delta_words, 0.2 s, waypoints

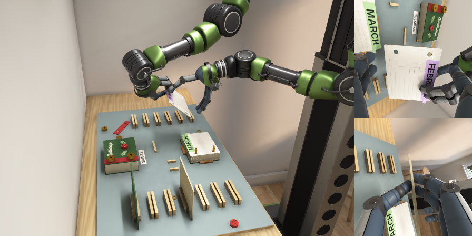R -29 444 1035, 58 41 71, 61 -79 -4, 0, tips 0 -8 144, 12 7 146, -12 6 146. L 39 449 968, -64 76 -2, -75 -64 -18, 120, tips 0 69 146, 12 -68 147, -12 -68 147. Base. Camera 1484, 1 48 88, 100 -1 0

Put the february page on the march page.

R right 1 near 2 tipright 1t500516492i500487493m500486493 L right 0 tipaway 0 close 1t500499500i500501500m500500500 B500500500
